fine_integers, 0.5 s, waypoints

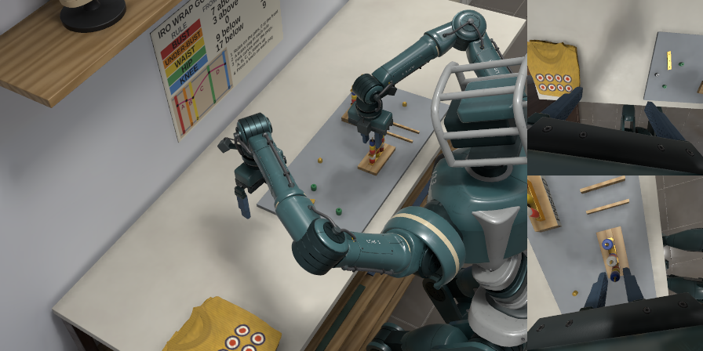R 414 -97 915, 3 -14 -99, -99 -15 -1, 28. L 390 342 1087, 0 0 -100, 0 -100 0, 110. Base. Camera -439 1055 2289, 52 -46 -72, -73 -68 -10
41370,-9705,91467,23124,-19834,1729,2822,38999,34225,108689,31413,20,10,11000,0,0,0

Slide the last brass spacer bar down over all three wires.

41854,-8101,94194,22320,-20869,1536,2815,38952,34154,108744,31425,19,20,11000,-4,-7,0
